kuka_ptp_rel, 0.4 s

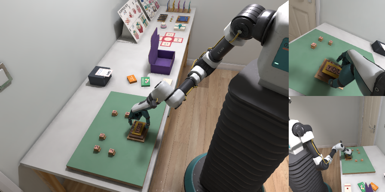R joints -14 29 109 -4 -65 82, 394 -414 80, 28 16 -95, 49 -87 0, 46, tips 15 3 124, 15 85 126, 6 43 75, -10 40 66, -21 39 60. Torso joints 438. Base. Camera 778 71 847, -49 -54 -68, -72 70 -4

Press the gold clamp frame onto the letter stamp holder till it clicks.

PTP_REL {A1 3.15, A2 6.55, A3 7.22, A4 6.34, A5 -9.87, A6 1.11}
GRIP(41.4)
SET_thumb({thumb_x 0.4, thumb_y 1.7, thumb_z 0.3})
